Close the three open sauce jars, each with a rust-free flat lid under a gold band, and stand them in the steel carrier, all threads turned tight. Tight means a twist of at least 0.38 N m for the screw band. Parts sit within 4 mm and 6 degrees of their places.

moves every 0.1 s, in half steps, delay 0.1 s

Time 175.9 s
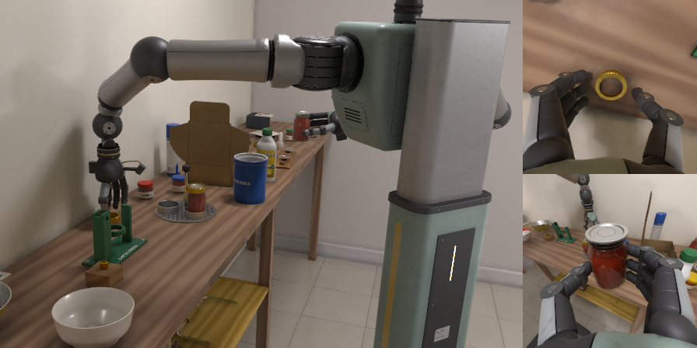C517 R536587670404521481480500598047t500466644i523531646m500531646r477530646e681568673 L401634610500600500496500400065t500543645i523460646m500459647r477459647e443526558

L503512500
L503506500
hold
L503498497
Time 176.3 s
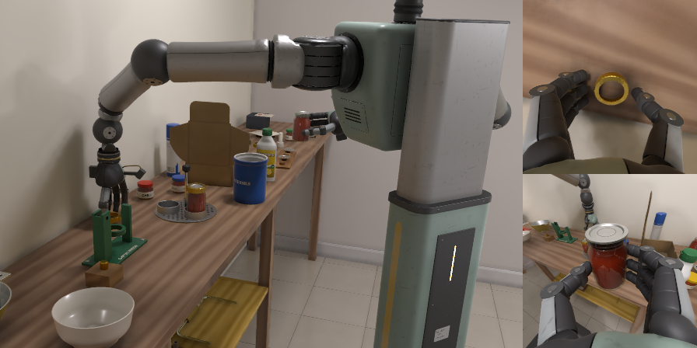C517 R536587670404521481480500598047t500466644i523531646m500531646r477530646e681568673 L401637610500600500496500400065t500543645i523460646m500459647r477459647e443528559

hold
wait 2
Lt500496500i500504500m500503500r500504500
Lt500493500i500507500m500507500r500507500
Lt500490500i500510500m500510500r500510500
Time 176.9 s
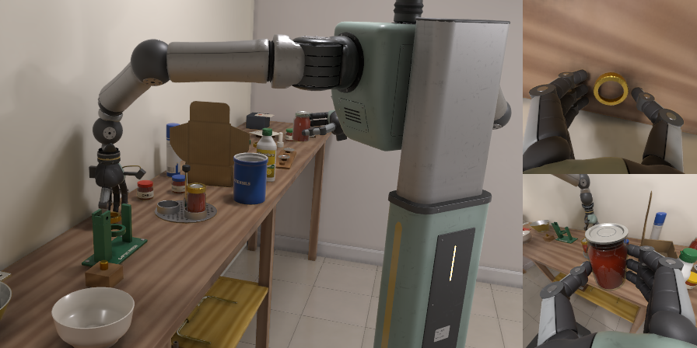C517 R536587670404521481480500598047t500466644i523531646m500531646r477530646e681568673 L401637609500600500496500400065t500542645i523460646m500460647r477460647e443528559

L503498500t500489500i500511500m500512500r500511500
Lt500488500i500512500m500512500r500512500
Lt500499500i500499500m500501500r500500499
Lt500488497i500502499m500507498r500502499
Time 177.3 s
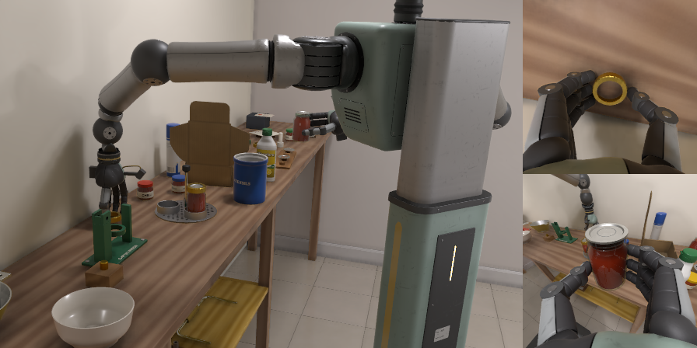C517 R536587670404521481480500598047t500466644i523531646m500531646r477530646e681568673 L402637610500600500496500400049t500534645i523472647m500467647r477472647e443528559

Lt500477492i500507497m500515496r500507497
L501498498t500469488i500514496m500520495r500513497
Lm500523494r500512497
L503492500t500471488i500514496m500526493r500515496
